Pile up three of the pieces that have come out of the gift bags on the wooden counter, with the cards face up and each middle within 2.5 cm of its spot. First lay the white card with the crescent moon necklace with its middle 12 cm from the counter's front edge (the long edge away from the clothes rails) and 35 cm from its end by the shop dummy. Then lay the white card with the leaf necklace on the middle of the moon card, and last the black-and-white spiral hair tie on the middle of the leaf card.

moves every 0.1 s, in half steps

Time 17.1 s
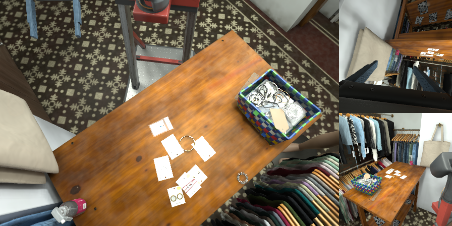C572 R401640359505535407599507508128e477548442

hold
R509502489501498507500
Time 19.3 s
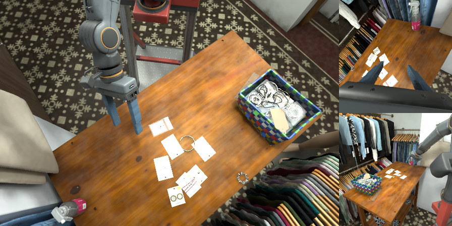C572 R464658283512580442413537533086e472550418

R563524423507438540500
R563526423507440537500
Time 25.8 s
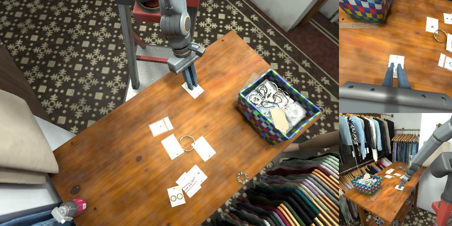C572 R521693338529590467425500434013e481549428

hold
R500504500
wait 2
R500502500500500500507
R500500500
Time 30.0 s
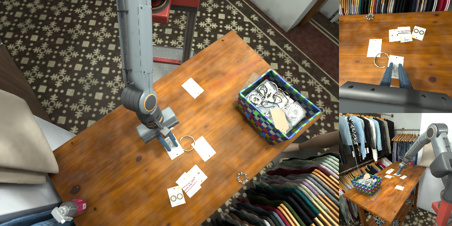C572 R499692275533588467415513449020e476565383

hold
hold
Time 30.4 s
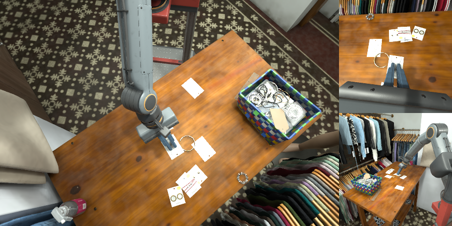C572 R499692275533588467415513449009e476565383

hold
hold
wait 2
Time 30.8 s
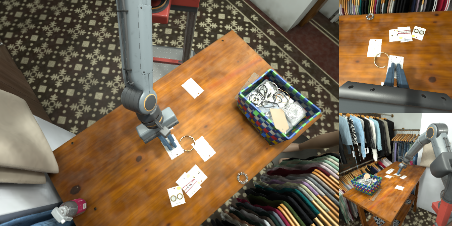C572 R499692275533588467415513449008e476565383

R501486501
R501472504
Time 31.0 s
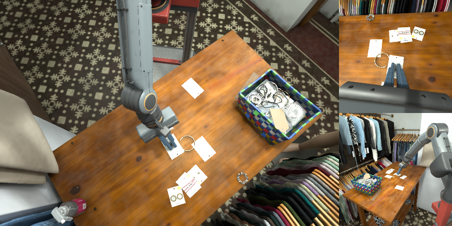C572 R499690275533588467415513449008e476565384

R502464509
R504468510
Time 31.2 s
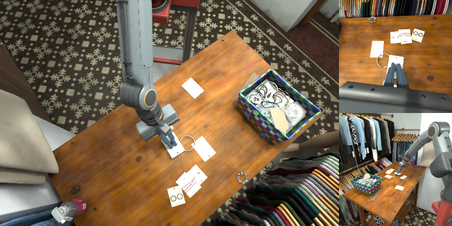C572 R499686276533588467415513449008e476563386

R504480507
hold
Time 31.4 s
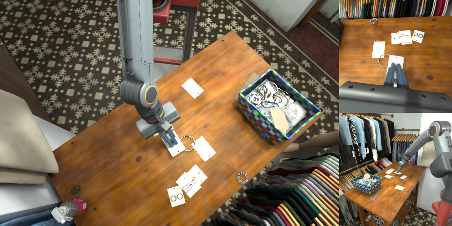C572 R500684277533588467415513449008e476562388

hold
R508492520
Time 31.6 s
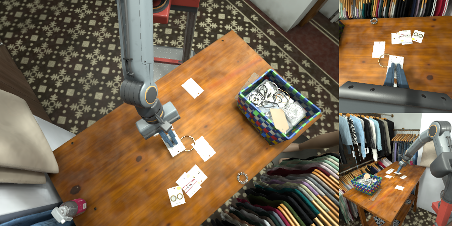C572 R500684277533588467415513449008e476562388

R518482546
R527478570497496503500
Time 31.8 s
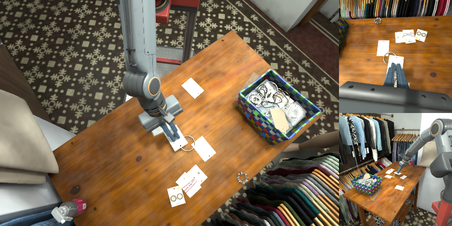C572 R502682284533588467415512448008e477560392

R531484583497494506500
R534488596497492506500
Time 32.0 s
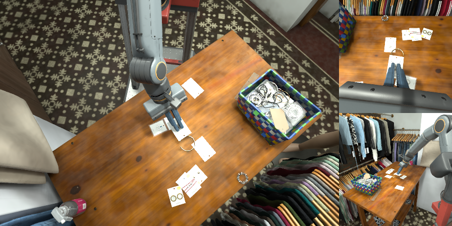C572 R506680294532589466416509446008e478556401

R536492601497490506500
R535498603498488507500
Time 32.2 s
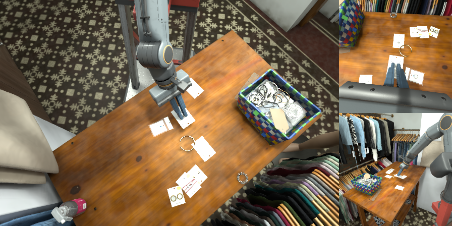C572 R510680305531589466418507443008e479552410

R535504603498488507500
R536510601498488507500
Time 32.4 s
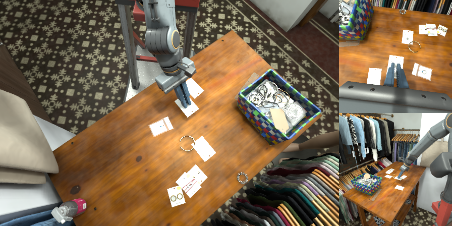C572 R514680316530589466421504439008e480550419

R534516596498490507500
R529524585498492504500
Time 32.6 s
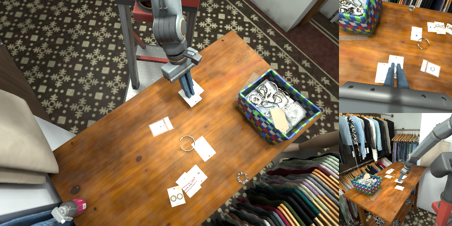C572 R517682327529590466423501436008e480549426

R524528570500492503500
R518534552
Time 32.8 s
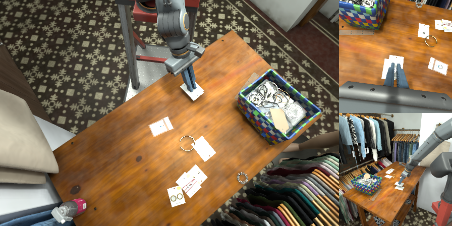C572 R520686334529590467425500434008e479548430

R514536536
R506530519
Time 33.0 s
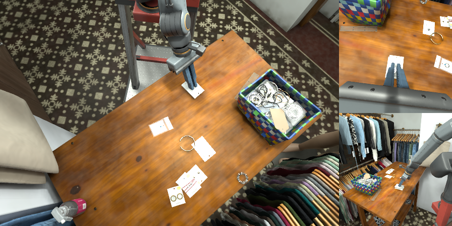C572 R521690337529590467425500434008e480548430

R502522509
R500512500500500500500
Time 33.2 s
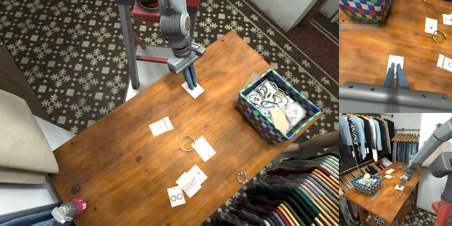C572 R521692337529590467425500434008e480548428

R500504500
hold
hold
R500500500500500500507
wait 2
